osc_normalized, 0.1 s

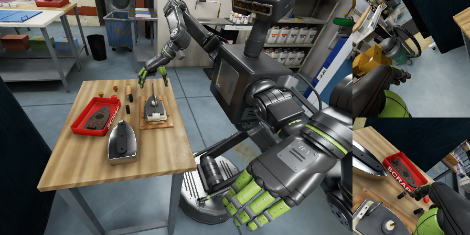R 396 -82 1014, 2 -3 -100, 100 -1 2, 96, tips 15 -9 124, 24 102 125, 7 103 126, -10 40 66, -21 39 60. L 270 479 1099, 1 0 -100, -97 -26 -1, 96, tips 15 12 123, 21 -106 124, 4 -106 125, -13 -107 122, -28 -104 102. Base. Camera 462 596 1406, -20 -73 -65, -98 20 6

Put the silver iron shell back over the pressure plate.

[0.050, 0.066, 0.056, 0.000, 0.000, 0.000, -1.00, 0.000, 0.000, 0.000, 0.000, 0.000, 0.000, 0.000, 0.000, 0.000, 0.000, 0.000, 0.000, 0.000, 0.000, 0.000, 0.000, 0.000, 0.000, 0.000, 0.000, 0.000, -1.00, 0.000, 0.000, 0.000, 0.000, 0.000, 0.000, 0.000, 0.000, 0.000, 0.000, 0.000, 0.000, 0.000, 0.000, 0.000, 0.000, 0.000, 0.000]
